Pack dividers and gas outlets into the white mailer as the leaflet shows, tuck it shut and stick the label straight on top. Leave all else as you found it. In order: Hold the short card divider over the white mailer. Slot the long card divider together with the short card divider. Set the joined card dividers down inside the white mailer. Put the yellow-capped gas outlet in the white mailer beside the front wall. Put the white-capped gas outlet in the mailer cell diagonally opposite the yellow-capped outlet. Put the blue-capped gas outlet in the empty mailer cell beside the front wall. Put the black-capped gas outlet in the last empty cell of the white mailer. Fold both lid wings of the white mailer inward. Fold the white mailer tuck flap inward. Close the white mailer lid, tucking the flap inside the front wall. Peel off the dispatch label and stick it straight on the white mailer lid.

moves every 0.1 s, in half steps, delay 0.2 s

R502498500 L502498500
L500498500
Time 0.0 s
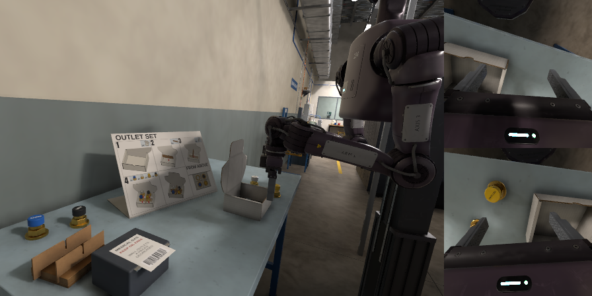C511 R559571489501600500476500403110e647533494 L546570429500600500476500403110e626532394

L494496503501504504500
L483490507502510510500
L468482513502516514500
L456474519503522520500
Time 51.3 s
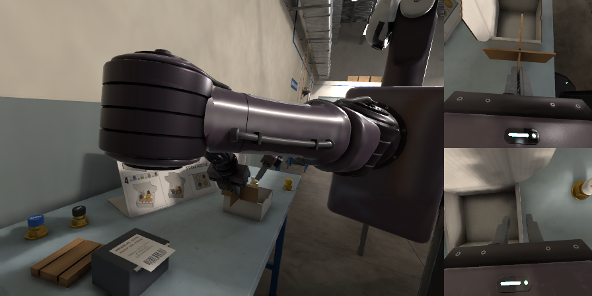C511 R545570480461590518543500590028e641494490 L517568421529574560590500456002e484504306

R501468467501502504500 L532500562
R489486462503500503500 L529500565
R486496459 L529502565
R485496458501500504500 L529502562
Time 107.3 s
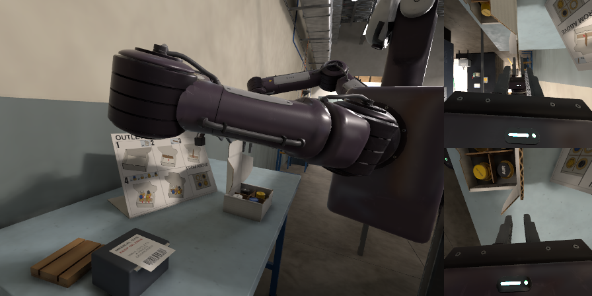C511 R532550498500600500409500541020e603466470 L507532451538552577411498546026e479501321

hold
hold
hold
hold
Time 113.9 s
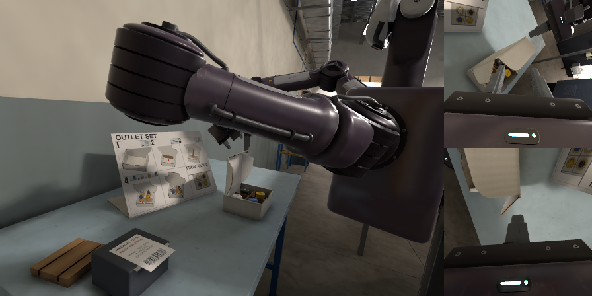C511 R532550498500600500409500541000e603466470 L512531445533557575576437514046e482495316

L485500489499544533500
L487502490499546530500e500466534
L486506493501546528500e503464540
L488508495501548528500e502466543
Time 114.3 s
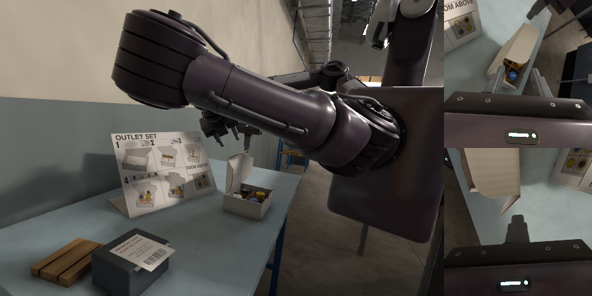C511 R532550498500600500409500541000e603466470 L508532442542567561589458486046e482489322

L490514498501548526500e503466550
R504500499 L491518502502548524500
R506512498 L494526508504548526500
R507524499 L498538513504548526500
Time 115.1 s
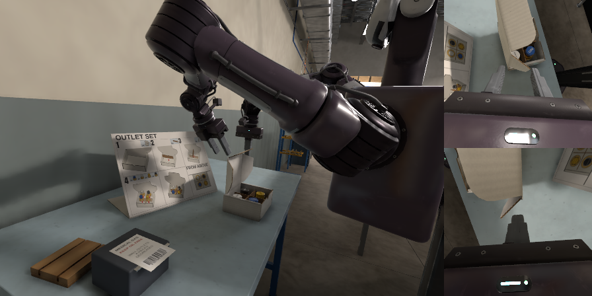C511 R533556498500600501409500542000e604468473 L504547446546583531565492424046e485477346

R505514496 L498552507502510511500
hold
hold
hold
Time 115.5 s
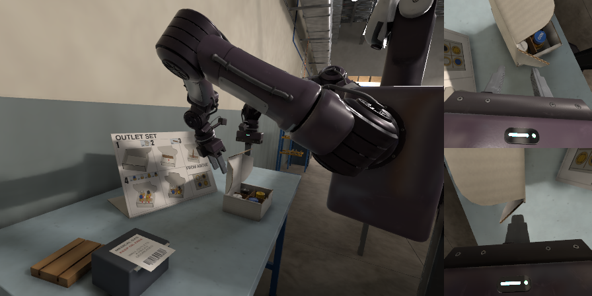C511 R533560498500600500410500543000e604469474 L503560449542587528556500417046e485478353

hold
hold
hold
hold
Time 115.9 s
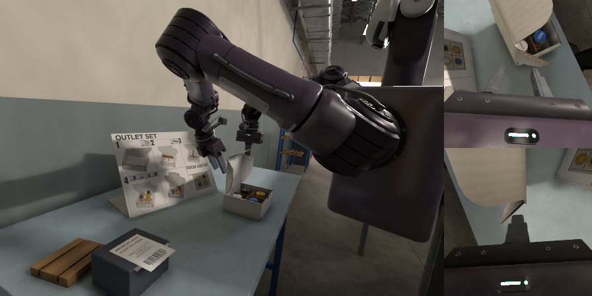C511 R533560498500600500410500543000e604469474 L503559449541587528557500418046e485478352

R505498496498502501500 L504498499
R514498485494502505500e520514517 L516498497
R522496473487502509500e539522530 L529500497500502503500
R524498464484502509500 L537500503
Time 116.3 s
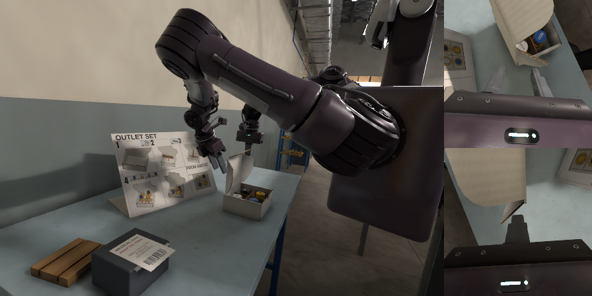C511 R534560497499600498410499543000e607470476 L504559448541587528557500418046e485478352

R520502459484502509500 L542498512501502502500
R515506453482500507500 L543500516504500507500e508492522
R512508453484500506500 L541502517507500515500
R522512461490500503500 L539506506512500524500
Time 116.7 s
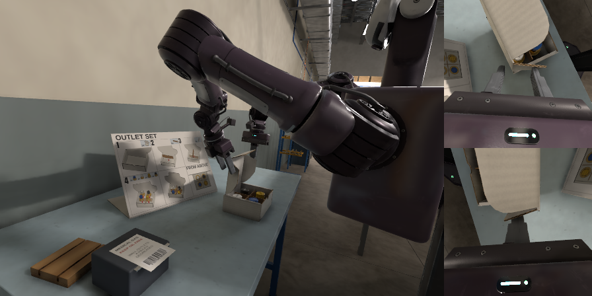C511 R538560488492599486410499544000e617474481 L513560451538588529556503417046e486477354

R531516468 L538510492515500530500
R533520477 L535510486517500533500
R530526482 L534514484517500533500
R526530488 L533518483517500533500
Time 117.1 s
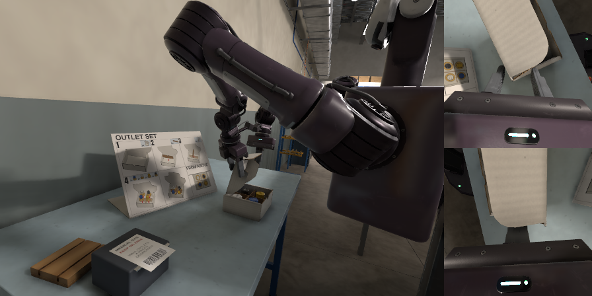C511 R544564481490598482410500544000e624476484 L520562450519591538553523418047e488473354

R525532492 L530520480516502531500
R525532495 L527522477511502519500
R527528498498500501500 L525522476
R546506489493500504500e551530514 L519518479496500495500
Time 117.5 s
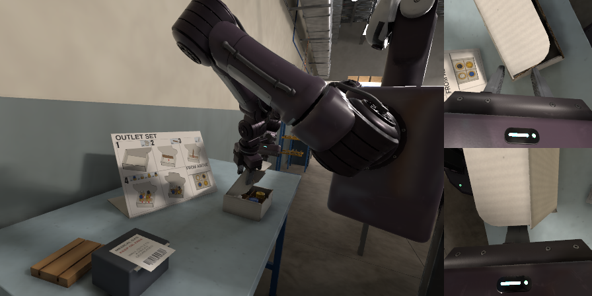C511 R549572480491598482410500544000e628480486 L526566447500588548545543422047e491471357

R568486481488500508500e584534509 L515514484494500490500
R577484473489500512500 L516512489493500485500e493512498
R571492463493500514500 L515512490493500485500
R545498448496498517500 L511510491494500487500
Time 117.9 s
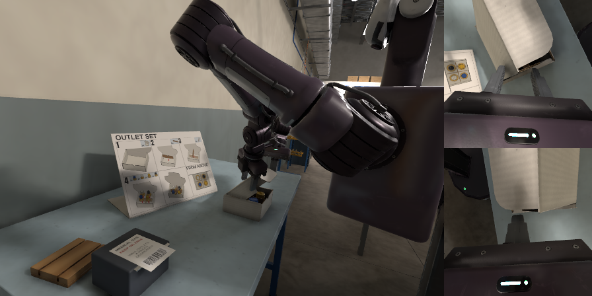C511 R562571477485596475411497545000e646486487 L530570444505589545548538421046e490472357

R514502436497498518500 L508510494494500490500
R483500431501500520500 L505508493495500491500
R467498431503500519500 L503506495495500491500
R477498454 L502504496
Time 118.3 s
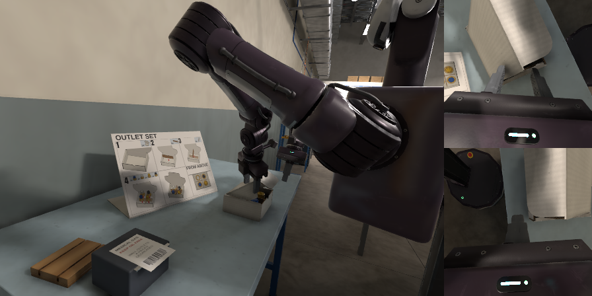C511 R566571464471592474411485544000e660493485 L532572443513590542551530420046e488475357

R491498484500500503500
hold
hold
R488508505
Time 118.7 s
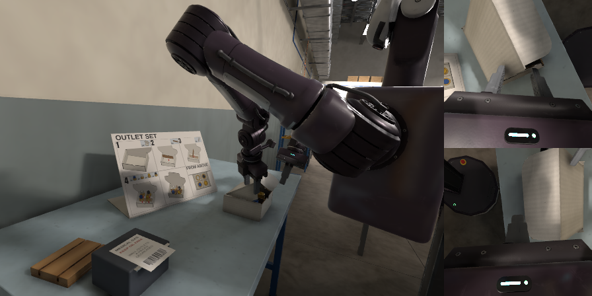C511 R563571458467591474412481544000e659494485 L532572443515590541552528419046e488475357

R475518514
R469520516
R467516517
R472514516e470492508
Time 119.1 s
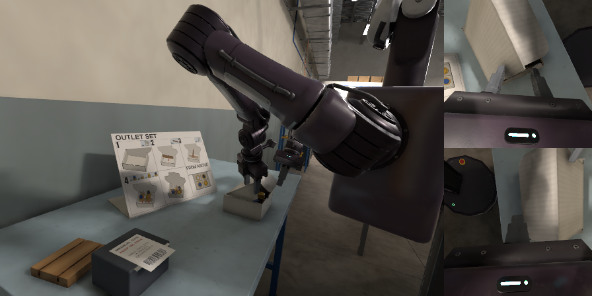C511 R559575460468591474412482544000e654493487 L532572443514590541552528419047e488475357

R475512514e474494506 L502506496499502498500
R484512509e480496504 L506510492495502491500
R493512504e490502503 L511514491490500485500
R498508501 L511516491487500482500
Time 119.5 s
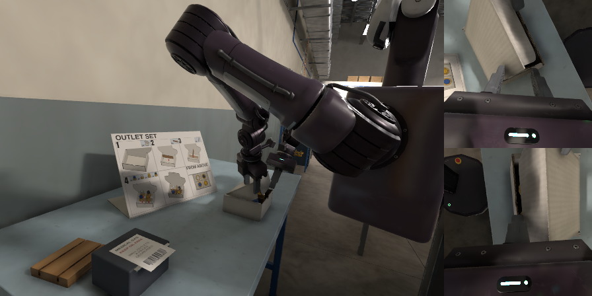C511 R554579463468591474412482544000e648492489 L532572443517590541552527419047e487476356

R500502500 L511516491490500482500
R503500497 L506512492494500487500
R506498495501500502500 L505510493495500491500
R513496491 L503508495495500494500
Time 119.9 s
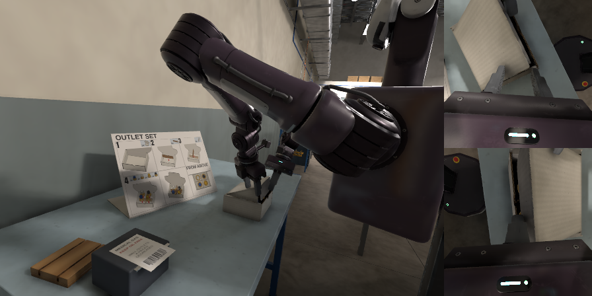C511 R554581464467591474412481544000e648493489 L534575442528589535555515418047e485480356

R519490489 L503508495495500494500
R516480489 L505512493491500487500
R513470491 L505516493487500479500
R512466492 L503518495488500476500
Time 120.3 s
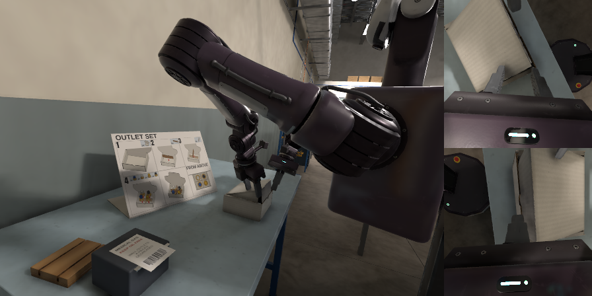C511 R557578462467591474412480544000e652493488 L535576442534589531555508417046e484482356

R509464492 L502520493488500476500
R509466492 L500520494491500484500
R510466494 L502518496495500491500
R509464492 L500514497
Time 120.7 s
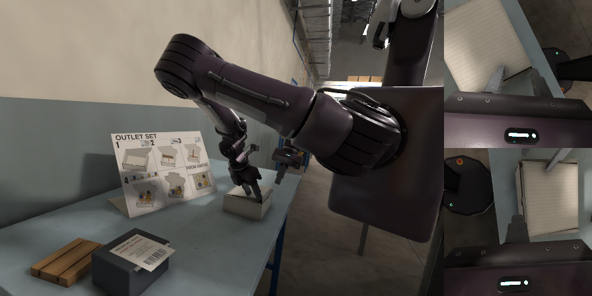C511 R560571461467591474412480544000e656492486 L535580441548584524555493417046e483488357

R509468492 L500512497
R506480495
hold
hold
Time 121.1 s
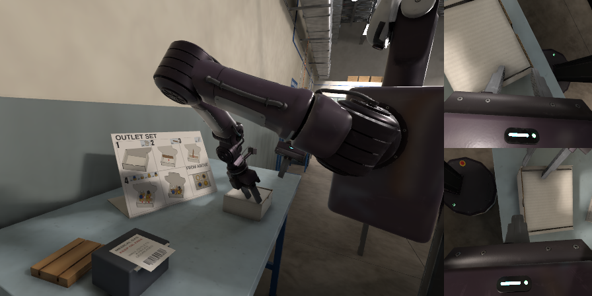C511 R562564460467591474412480544000e659492485 L535582441549584524555492417046e482489358

hold
hold
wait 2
R497498497
hold
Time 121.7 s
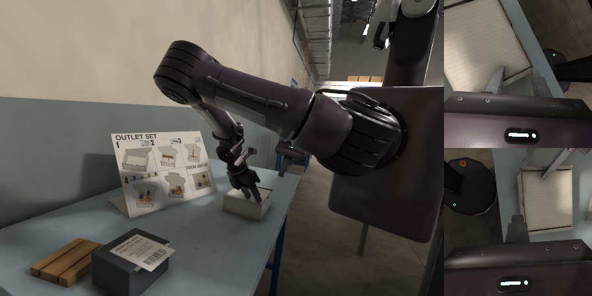C511 R561564460467591474412480544000e659492485 L535582441549584524555492417046e482489358

hold
hold
L500482497
L502460499497496500484
L500444500490482501500
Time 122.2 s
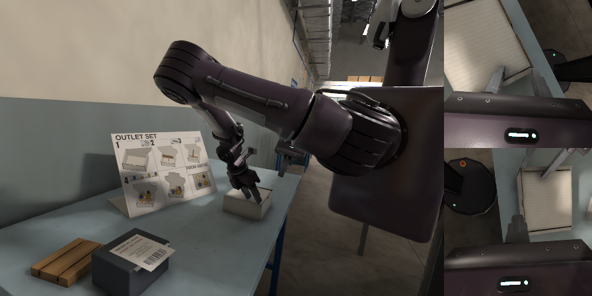C511 R561564460467591474412480544000e658491485 L535582441549584524555491417046e482489357

L500442497482468500500e510468494
R502498496 L500446497477458501500
L497452497474452501500
L496456498474450501500
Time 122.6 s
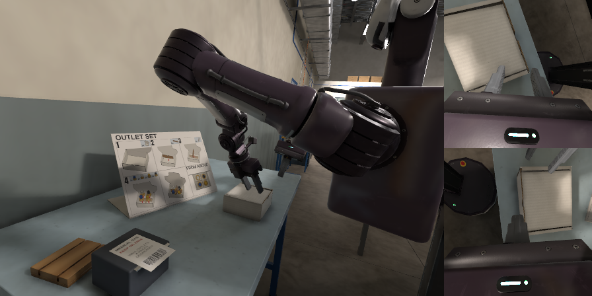C511 R561564460467591474412480544000e658491485 L535570441545586524569483429039e484482355

R502494493500502500524 L496460498476450502500
R508468467498512501500e512490492 L497466497476450502500
R511446436498522504500e518484487 L497468497476450502500
R492466417501524504500 L497472500479448503500
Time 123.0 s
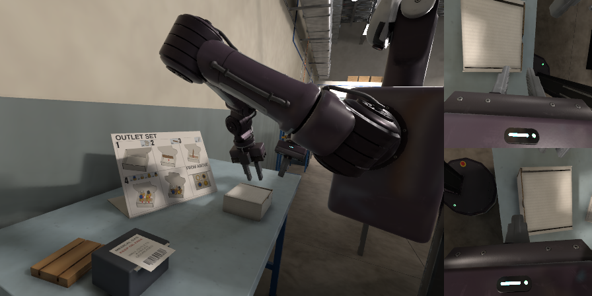C511 R561563459466591475413481546000e660491484 L534561441535591522590474465030e486478356

R467504412500520503500 L495478504480448504500
R446536422500514503500 L489486509481448506500
R437556436501510502500 L488492513483446504500
R435568442501508502500e366486509 L489498515484446506500e521488534
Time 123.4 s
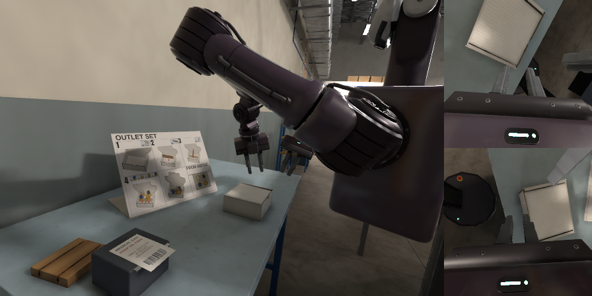C511 R558559441460590481422478559024e649484486 L534556442524595518596474507030e490474361

R436570444500506503500e367502501 L492500515485448507500e525488539
R439568441495508504500 L493500516487448506500e524496540
R438562437491514505500 L493504516488446508500
R437554430480520504500 L492506518489446509500
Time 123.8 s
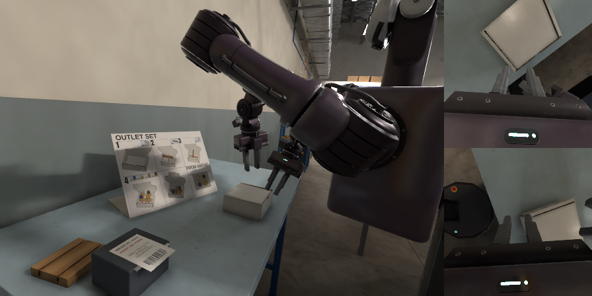C511 R543574429458589483426478564024e619484487 L531555446513598514586482548030e495472369

R439544423468526506500 L492504515489446509500
R450526427459528504500 L494502508486448512500e544480542
R464506433453528503500 L497500500485452513500e555468540
R478492440449528502500 L500498497489470509500
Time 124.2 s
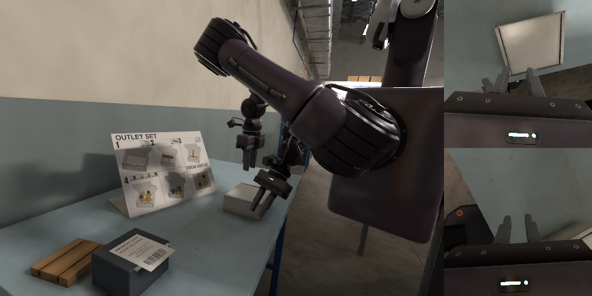C511 R530585412452584474439489578024e603498486 L529557450502600508559492581030e502471378

R483484443448528497500
R479482442448524495500
R474482436447520493500e500558497
R469484427444518490500e487560490
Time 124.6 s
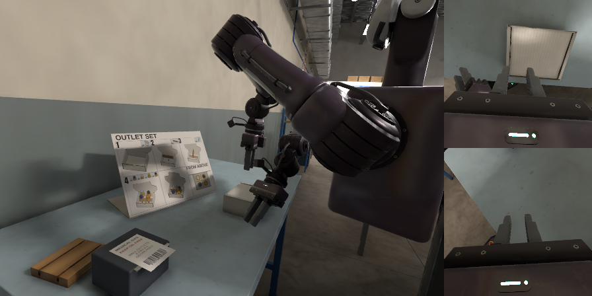C511 R525583399445570455457523587024e605511488 L528557450496600501543501590030e506468381

R464484418446516489500
R455488410450512488500
R447494404454508486500
R441500403461504488500
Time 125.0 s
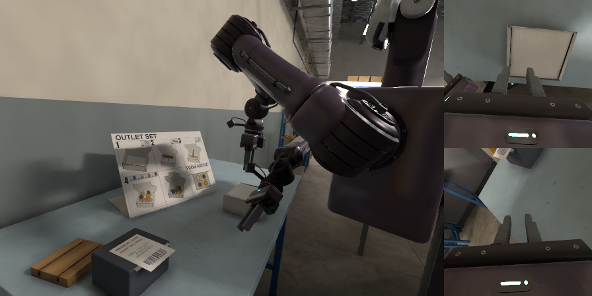C511 R516580382443552436471560575024e599525483 L528557450496600501544501590030e506468381

R438502409465502490500
R431504422461500488500
R422506440456498485500
R421506478452496481500
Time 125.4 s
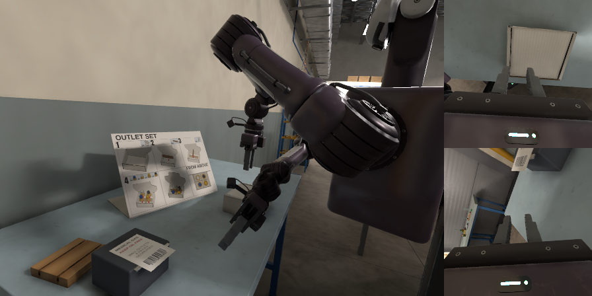C511 R503580362446536424480582553024e587540469 L528557450496600501544501590030e506468381

R424504515449494480500
R434504552449492480500
R448502571455490481500
R472500550472494489500
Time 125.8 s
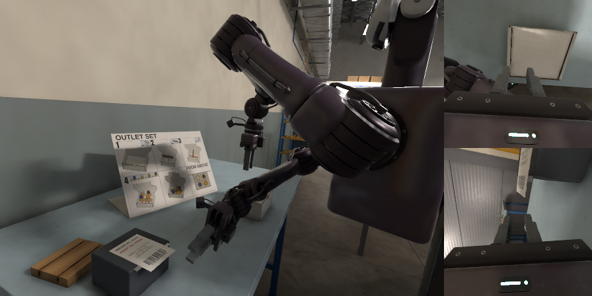C511 R485581360452512413493598517024e582551457 L528557450496600501544500590030e506469381

hold
R503498497500500500500
hold
hold
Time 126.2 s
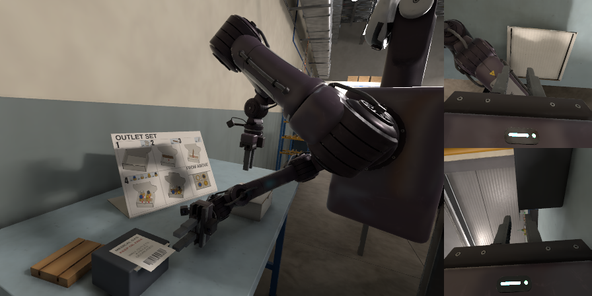C511 R479581368456499410499600500024e581552454 L528557450496600501544501590030e506468381

hold
R503498500
R504498502
hold
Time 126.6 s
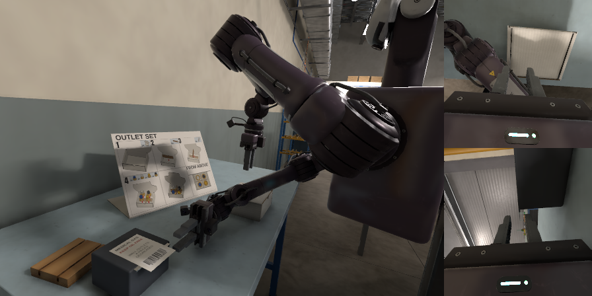C511 R479581368456500410499600500024e581552454 L528557450496600501544500590030e506468381

hold
hold
R502500487
R499500474499502498500
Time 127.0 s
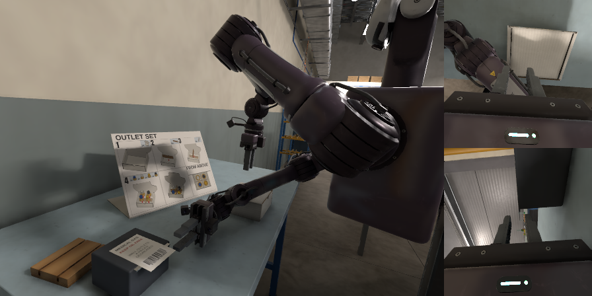C511 R480581369456500410499600500024e581552454 L528557450496600501544500590030e506468381

R492500462
R486498459500500500476
R487498466
R490498477
